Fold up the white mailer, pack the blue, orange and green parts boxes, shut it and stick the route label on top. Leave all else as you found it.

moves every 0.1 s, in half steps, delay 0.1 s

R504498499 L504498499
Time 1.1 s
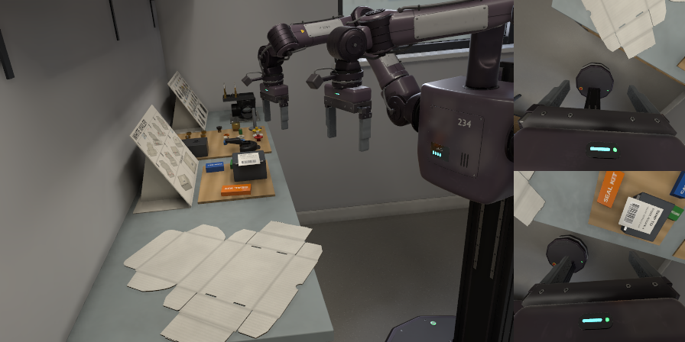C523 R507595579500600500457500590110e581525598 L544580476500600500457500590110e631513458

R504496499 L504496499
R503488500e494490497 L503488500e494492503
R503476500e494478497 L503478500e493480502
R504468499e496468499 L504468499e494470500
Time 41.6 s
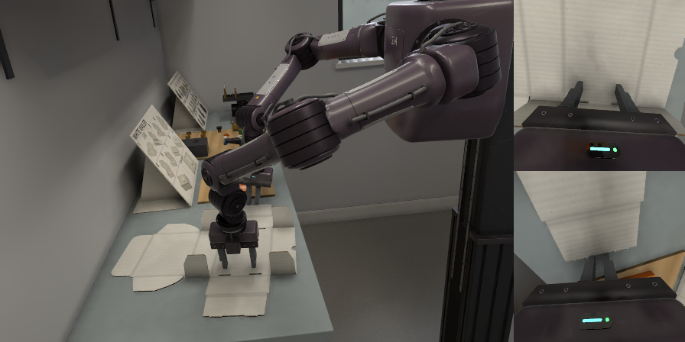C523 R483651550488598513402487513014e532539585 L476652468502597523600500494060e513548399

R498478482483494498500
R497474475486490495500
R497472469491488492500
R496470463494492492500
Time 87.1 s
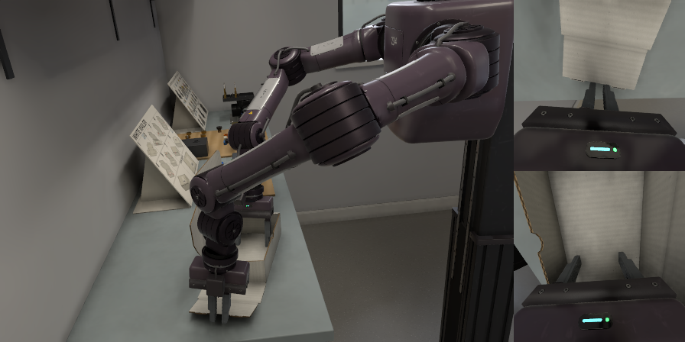C523 R484652490496599484402499521070e519546558 L468648417488599497598511485014e522538378

L506472537504508490500
L508474541501504490500
L509482542501502490500
L509490542501500490500
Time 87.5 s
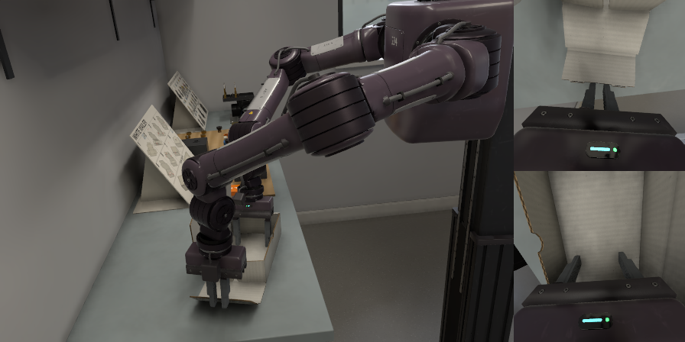C523 R484652490496599484402499521070e519546558 L469642422495600499598505479014e520535381

L508498538
L508508535
L506524525
L504536513
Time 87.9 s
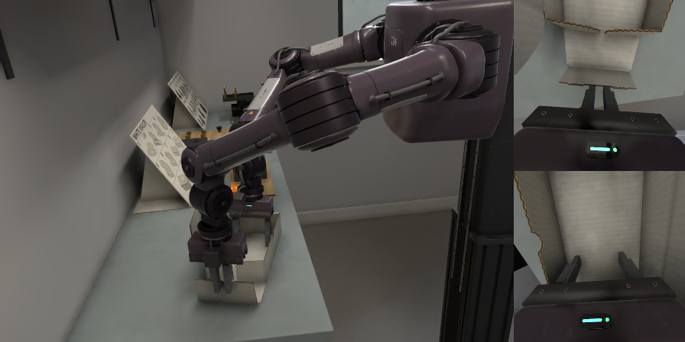C523 R484652490496599483402499521071e519546558 L470641430499600500598500479014e517536386

L501542504e490516519
L503548503
L503558503
R497502500500500500500 L489496500
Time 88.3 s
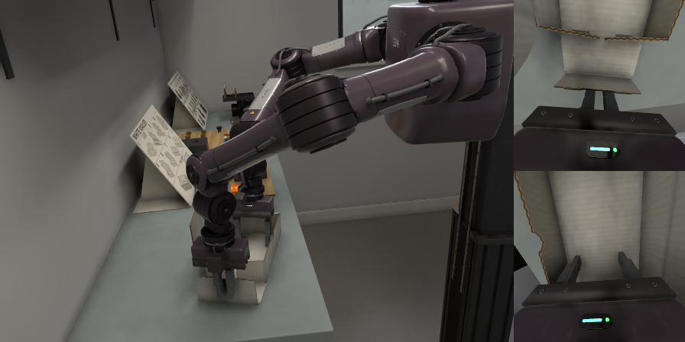C523 R484652490495598483402498521070e519547558 L471646432500600500598500479014e516538388

R497502500
hold
hold
hold
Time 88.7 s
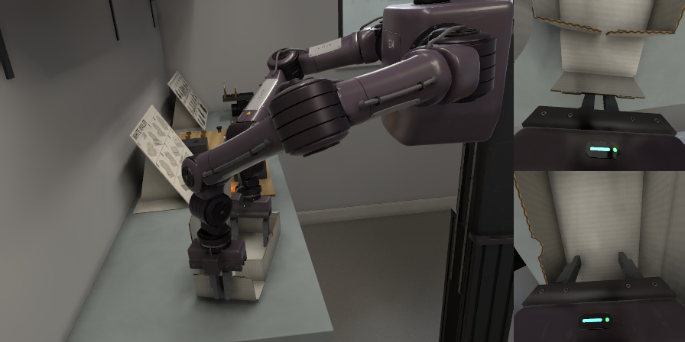C523 R483652490496599484402500520070e519546558 L469646432500600500598500479014e516538388

hold
hold
R504510501 L500500503501500501486
R504514501 L501500504
